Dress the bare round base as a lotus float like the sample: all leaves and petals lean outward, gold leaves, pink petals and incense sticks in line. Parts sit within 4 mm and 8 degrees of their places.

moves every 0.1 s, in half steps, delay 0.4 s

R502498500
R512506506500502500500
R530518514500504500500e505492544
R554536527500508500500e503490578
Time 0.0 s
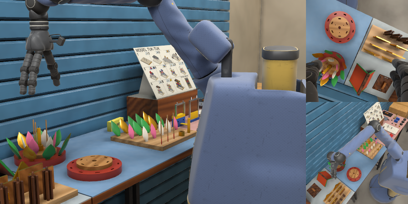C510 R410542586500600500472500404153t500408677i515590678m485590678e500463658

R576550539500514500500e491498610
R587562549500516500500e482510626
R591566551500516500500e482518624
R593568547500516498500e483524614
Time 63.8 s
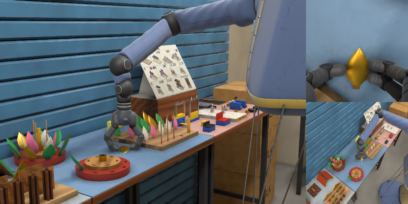C510 R470625668498600498400498493043t500467658i515531660m485532660e527492749

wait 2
R502496498
R502492498
R500486500
R500480500m500497499
R502478498i500498499m500497499
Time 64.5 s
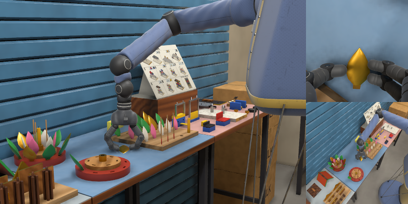C510 R470625668498600498400498493040t500469658i515530660m485532660e527492749

R502478496
R502476496t500502499m500498500
R502476498
R502484498
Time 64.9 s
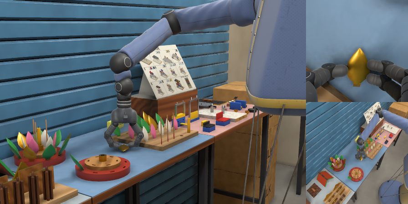C510 R470622669498600498400498493037t500471658i515529660m485530659e527491750

hold
hold
R500488498
R502480498
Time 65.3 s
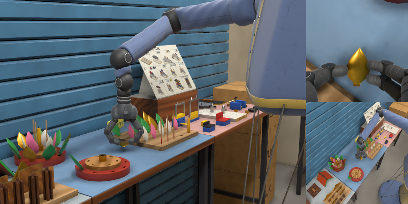C510 R470618668498600498400498493037t500471658i515529660m485530660e528489751

R502472498e504482506
R502466496
R502456480494496498500
R501454458488492494500
R499464426480486490500
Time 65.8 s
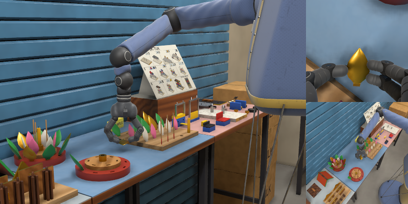C510 R470616668498600498400498493037t500471658i515529660m485530660e528488751

R499476394472482488500e478514480
R501484378466480488500e472520474
R500482372462478488500e474526474
R500482372460478488500e474536472
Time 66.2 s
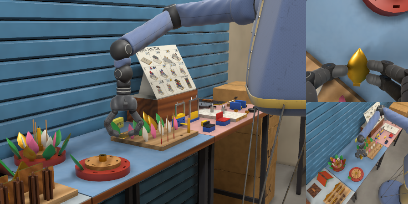C510 R470607662500600492401499489036t500471658i515529660m485530660e527484750

R500480374460478490500e476540472
R500484372458480495500e476546470
R500488370458480495500
R500494370456482497500
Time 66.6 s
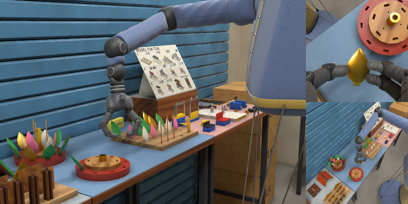C510 R470604640510596473403503476036t500471658i515529660m485530660e522487746

R502504372456484497500e480574460
R503510386460486498500e479568458
R501512402466488498500
R501520432476494500500
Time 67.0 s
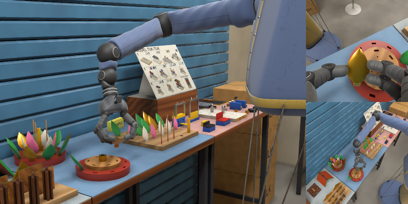C510 R469600609522582447409498459036t500471658i515529660m485530660e514499736

R502526460486498500500
R502518484
R504506494
hold
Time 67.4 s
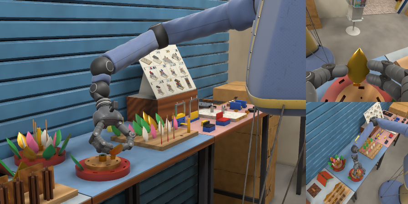C510 R469602588530567432413489451036t500471658i515529660m485530660e510508729

R502498498
R500500498
R500508496498502502500
R502516496
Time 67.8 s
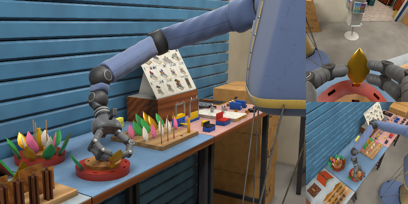C510 R469606583530563428414486451036t500471658i515529660m485530660e510514726

R502516498
R502510496
R506504496
R508502496500500498500
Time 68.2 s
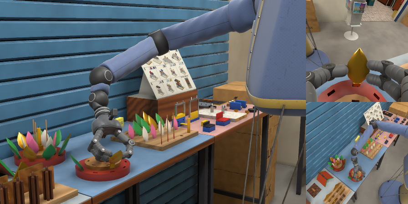C510 R469606583530562428414485452036t500471658i515529660m485530660e510515726

R502500498498500488500
R494500500494500480500
R490504502494500474500
R488506502494500476500
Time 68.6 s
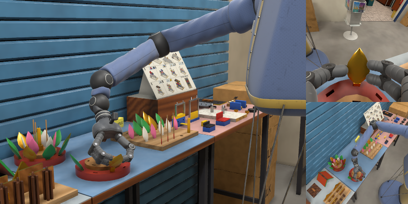C510 R469609583529562427414485452036t500471658i515529660m485530660e511517726

R492502498496500484500
Re492498490
hold
hold
